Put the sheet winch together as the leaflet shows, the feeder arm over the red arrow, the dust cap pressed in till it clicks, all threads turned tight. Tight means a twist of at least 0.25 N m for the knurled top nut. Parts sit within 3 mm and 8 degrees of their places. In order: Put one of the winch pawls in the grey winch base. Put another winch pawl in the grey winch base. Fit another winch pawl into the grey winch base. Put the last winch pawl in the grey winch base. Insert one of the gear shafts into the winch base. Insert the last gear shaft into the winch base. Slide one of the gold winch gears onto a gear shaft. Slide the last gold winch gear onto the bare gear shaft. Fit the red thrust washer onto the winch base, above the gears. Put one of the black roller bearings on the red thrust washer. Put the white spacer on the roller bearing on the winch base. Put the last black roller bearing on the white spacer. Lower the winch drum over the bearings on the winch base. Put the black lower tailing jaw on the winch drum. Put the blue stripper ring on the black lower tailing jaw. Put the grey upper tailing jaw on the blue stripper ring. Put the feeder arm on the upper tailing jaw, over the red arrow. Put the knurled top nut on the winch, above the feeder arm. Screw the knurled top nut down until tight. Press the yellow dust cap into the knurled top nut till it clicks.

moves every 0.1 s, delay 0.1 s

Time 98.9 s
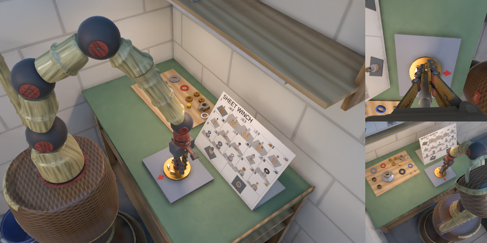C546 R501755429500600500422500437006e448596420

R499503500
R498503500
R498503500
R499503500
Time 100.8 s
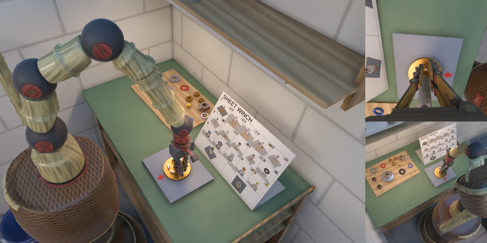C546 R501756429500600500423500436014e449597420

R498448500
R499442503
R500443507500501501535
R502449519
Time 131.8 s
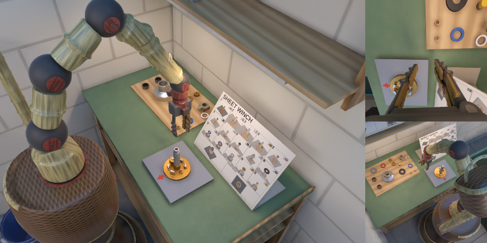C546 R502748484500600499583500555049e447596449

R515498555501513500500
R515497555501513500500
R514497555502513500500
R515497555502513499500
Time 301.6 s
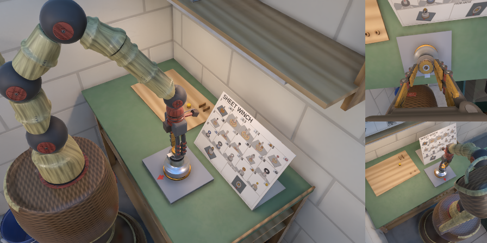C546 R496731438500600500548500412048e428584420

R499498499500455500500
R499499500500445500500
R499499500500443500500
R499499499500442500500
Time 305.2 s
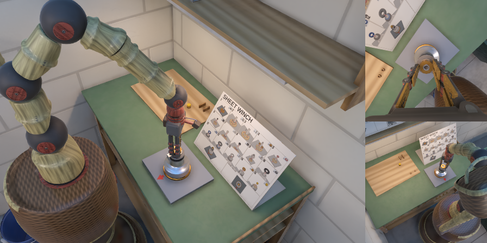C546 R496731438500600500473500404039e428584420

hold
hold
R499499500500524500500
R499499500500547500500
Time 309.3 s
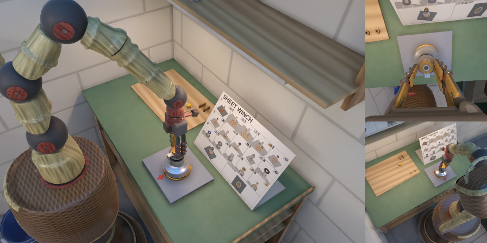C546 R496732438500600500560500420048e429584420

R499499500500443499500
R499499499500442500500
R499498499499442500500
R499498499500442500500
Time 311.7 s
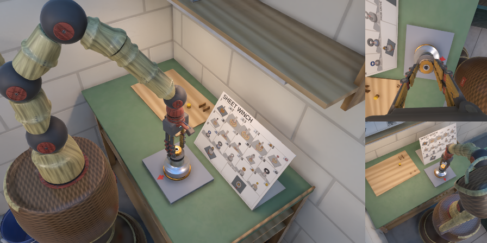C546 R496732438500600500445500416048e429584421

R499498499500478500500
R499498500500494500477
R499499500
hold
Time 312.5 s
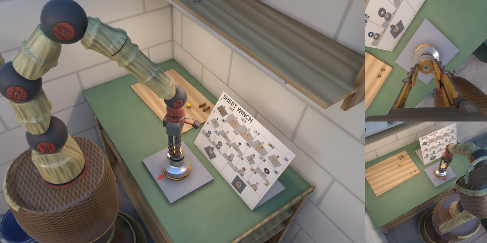C546 R496732438500600500473500404040e429584421

hold
hold
hold
hold
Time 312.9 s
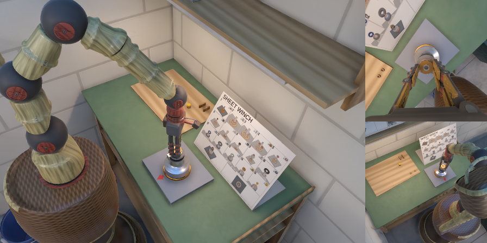C546 R496732438500600500473500404039e429584421

hold
R499498499501523500500
R499498499501545500500
R499498499501554500500
R499498500501554500500
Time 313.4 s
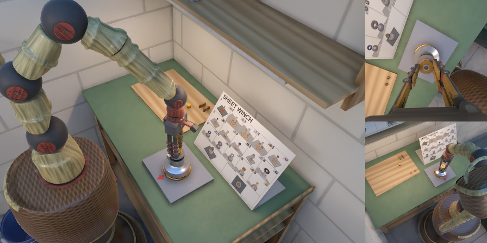C546 R496732438500600500436500423039e429584421

R499498500501555500500
R499498500501555500500
R499498500500555500500
R499498500500555500500
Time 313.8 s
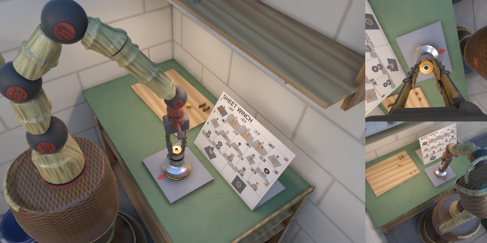C546 R496732438500600500402500482039e429584421

R499498500501554499500
R499498500501554499500
R499498500500555500500
R500498500500555500500
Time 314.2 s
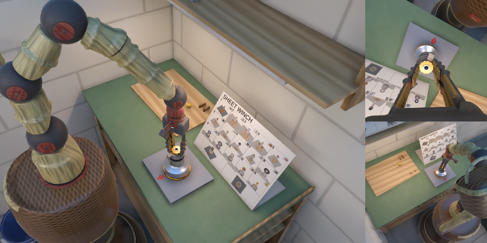C546 R496732438500600500418500558039e429584420

R500498500500555500500
R500498500501555499500
R500498500501554499500
R500498500501554500500
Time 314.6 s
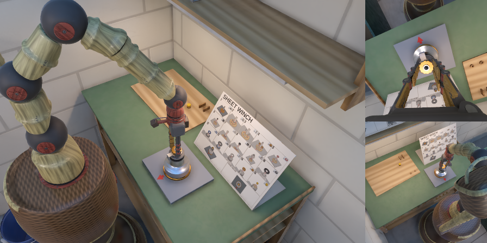C546 R496732438500600500485500599039e429584421

R500498500501555500500
R500498500501551500500
R500498500501533500500
hold
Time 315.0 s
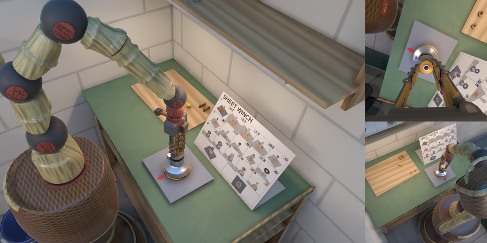C546 R496732438500600500564500577039e429584421

hold
R500498500500500499500
hold
hold
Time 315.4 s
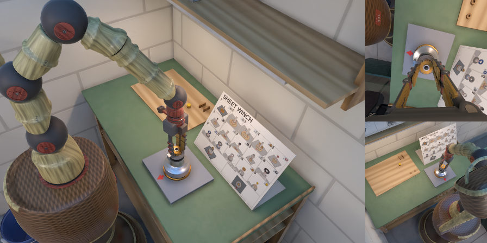C546 R496732438500600500567500574039e429584421

R501498500501512500500
R501498500501524500500
R501498500500530499500
R500498500500528499500
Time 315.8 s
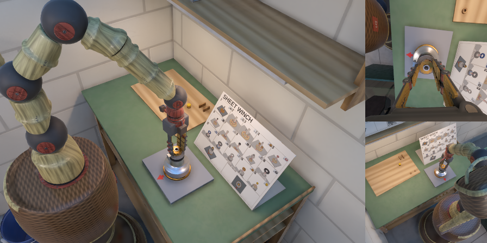C546 R496732438499600500582501557039e429584421

R500498500500518499500
R501498499
hold
hold
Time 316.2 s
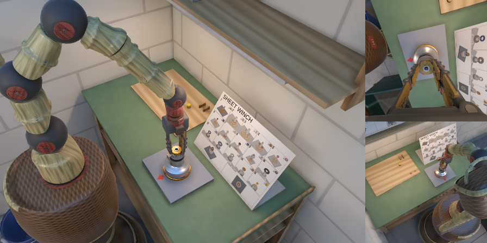C546 R496732438500600500592500540038e429584421

R499499499500500500500
hold
hold
hold
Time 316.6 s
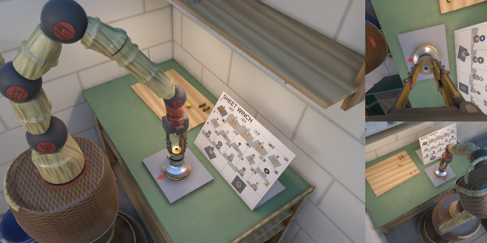C546 R496732438500600500592500540038e429584421

R499499498500500500510
hold
hold
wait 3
R500498500
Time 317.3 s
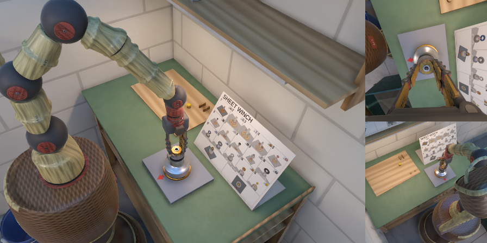C546 R496732438500600500592501540048e429584421

hold
hold
R499499499
hold
hold
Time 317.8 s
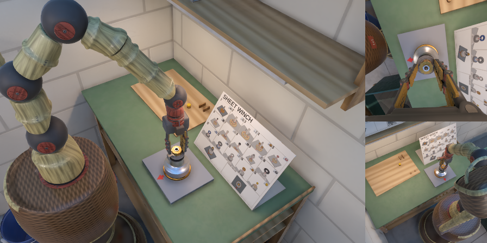C546 R496732438500600500592501540048e429584421

hold
R500487500501501499500
R501477504501501499489
R503481521500501500500
R506494541
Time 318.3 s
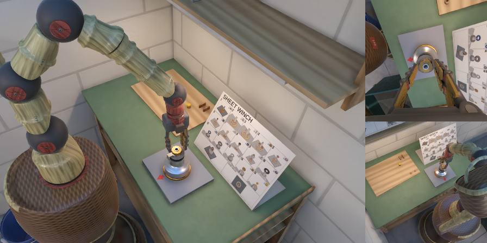C546 R496728439500600500592499539048e426582420

R508506553
R508510555
R507510553
R506509553502501499500
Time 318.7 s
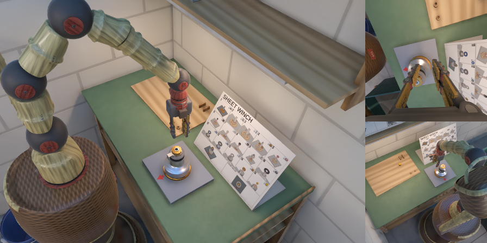C546 R499729459499600499592501538037e431585429

R507510553
R507510553
R508510553
R508510553
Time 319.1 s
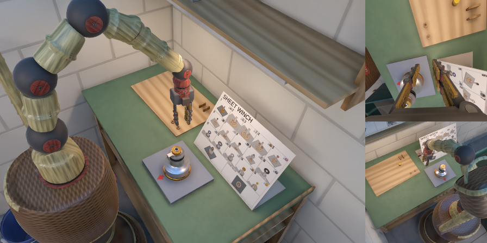C546 R503734484500600499593500537037e439593444

R508511553
R508510553
R507510553
R507510553501501500500
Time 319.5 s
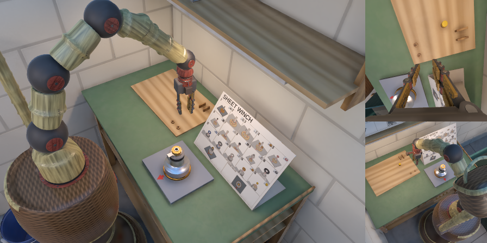C546 R506739504500600499593500537037e444600455

R508510553
R509511552
R508515549
R506519543
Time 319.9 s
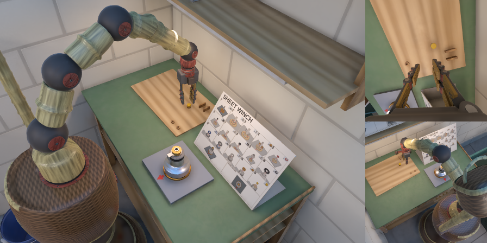C546 R509744527500600498593501537037e449611468

R504522527
R501521510
R501512499
R500503497
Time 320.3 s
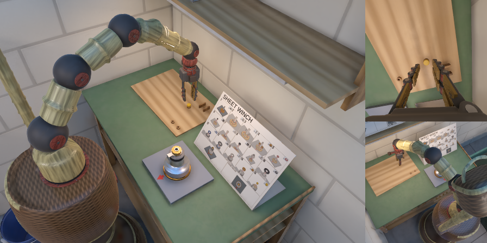C546 R511753540500600498593501537037e452623477

hold
hold
hold
hold
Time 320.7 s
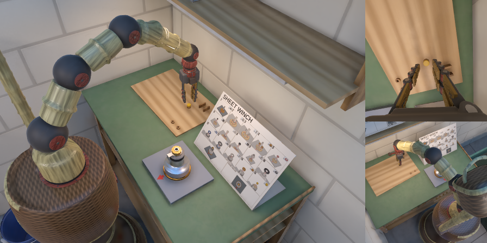C546 R511754540500600500593500537037e452623477

hold
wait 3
R500497498
hold
hold
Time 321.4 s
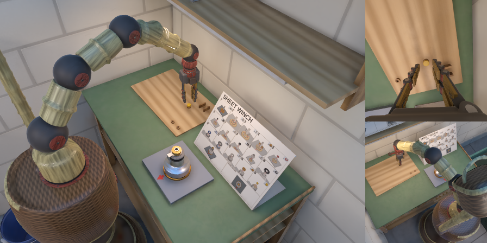C546 R511754540500600500593500537037e452623477

hold
R499508498
R499518498
R499521498
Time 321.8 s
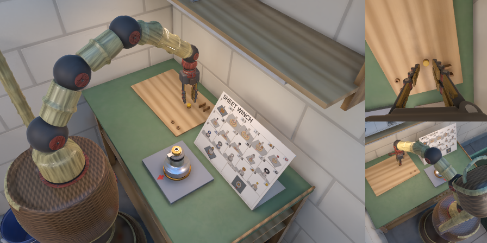C546 R511757539500600500593500537037e453623477

R501515499
R500507499
hold
hold
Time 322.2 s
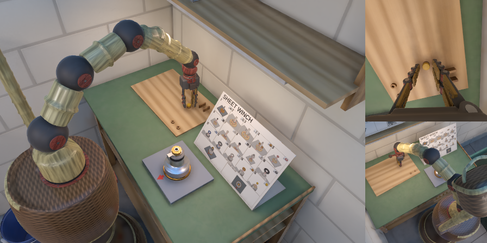C546 R511763539500600499593500537037e454628479

R500497499501500500471
hold
hold
hold
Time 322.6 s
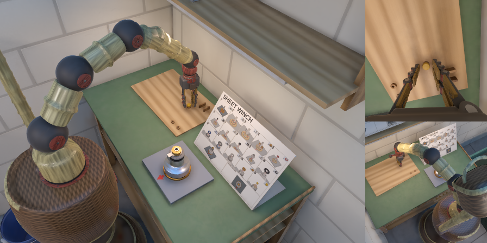C546 R511763539500600500593500537037e454628479

hold
R499498498
hold
hold
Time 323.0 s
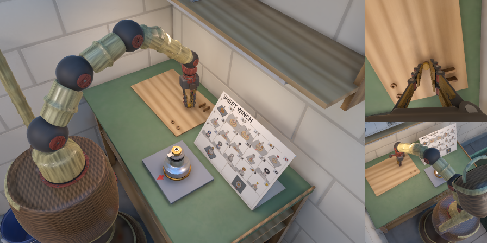C546 R511763539500600500593500537020e454628479

hold
hold
hold
hold
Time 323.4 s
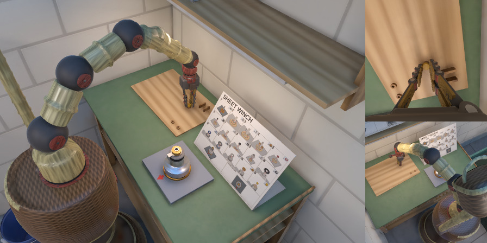C546 R511763539500600500593500537019e454628479

hold
hold
R499486498
R499475495
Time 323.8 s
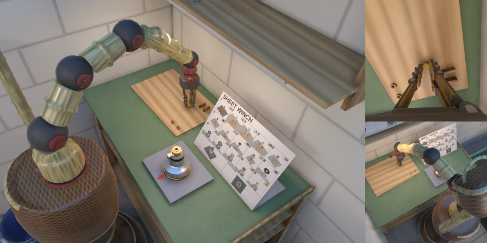C546 R511763539500600500593500537018e454628479

R497467479
R494469460
R492472449
R492476445
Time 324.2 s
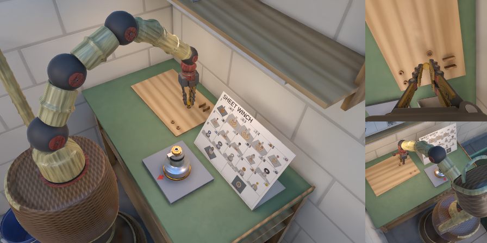C546 R509749526500600501593499537018e450613468

R492479445
R492480445
R491479444
R491478444
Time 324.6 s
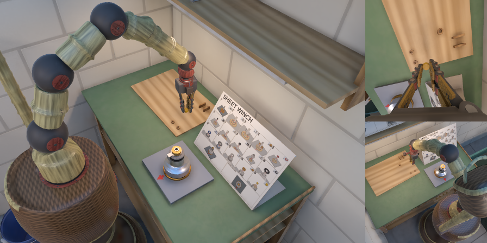C546 R506742506500600501593499537018e446603457

R491478444
R492479444
R492479444
R492479444
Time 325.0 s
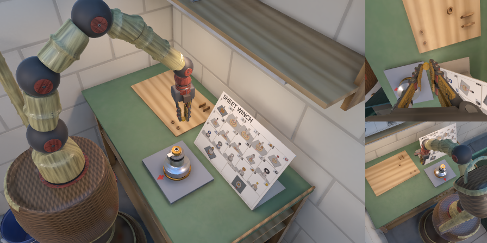C546 R502732480500600501593499537018e437590439

R492479444
R492479444
R492478444
R492479444
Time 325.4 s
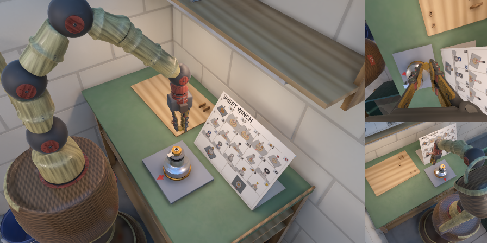C546 R499724457500600502593499537018e427583426

R492484445
R492492451
R495506469
R499516487
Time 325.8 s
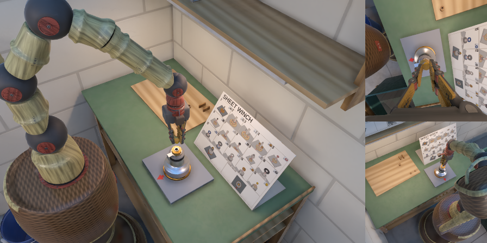C546 R496721438500600502593499536018e422580418

R500514498498500500500
hold
hold
hold
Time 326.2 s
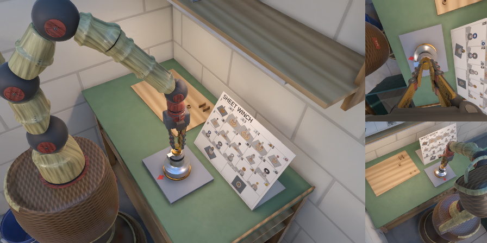C546 R496725438500600500593500537018e424581419

hold
R500499499
R500500500
R500500500
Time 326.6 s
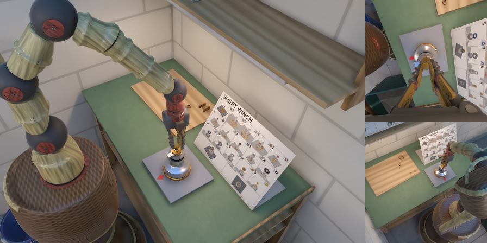C546 R496725437500600500593500536018e424582419

hold
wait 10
R498498499
hold
hold
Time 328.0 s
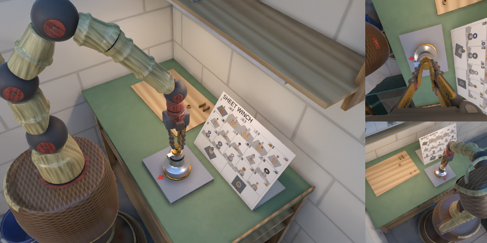C546 R496725438500600500593500536018e424581419

hold
R499500500
R498501499
R498502499
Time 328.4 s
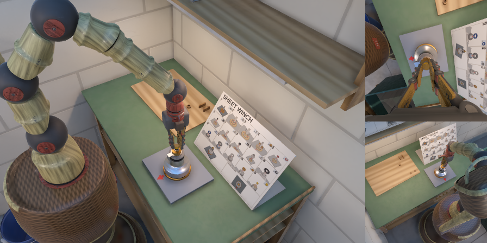C546 R496725438500600500593500536018e424582419

R498503499
R499503499
R499503499
R500505499
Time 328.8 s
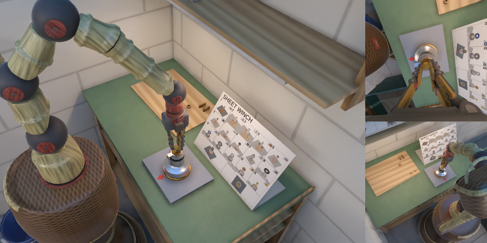C546 R496726437500600500593500536018e425582419

R499499499
hold
R498495499
hold
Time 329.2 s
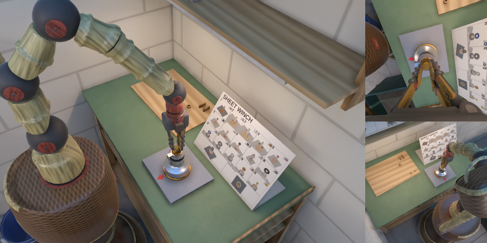C546 R496726437500600500593500536018e425582419

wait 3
R499500499
hold
R499501499
hold
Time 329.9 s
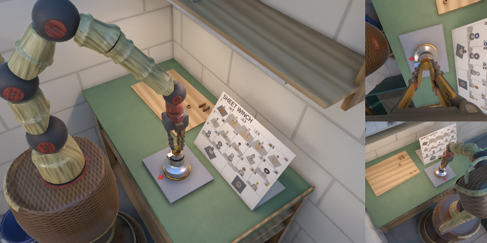C546 R496727437500600500593500536018e425582419

hold
hold
R498500499
hold
R498501499
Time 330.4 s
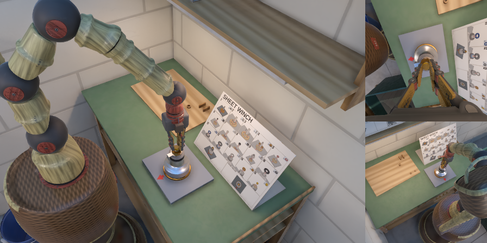C546 R496727437500600500593500536018e425582419

hold
hold
R498500499
hold
R499501499
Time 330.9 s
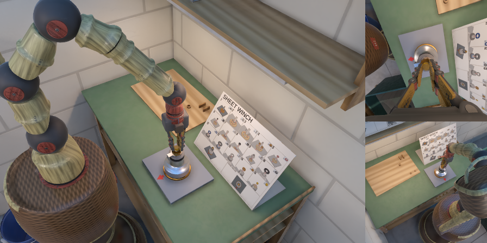C546 R496728438500600500593500536018e425582420

hold
R498500499
R498500499
R498501499
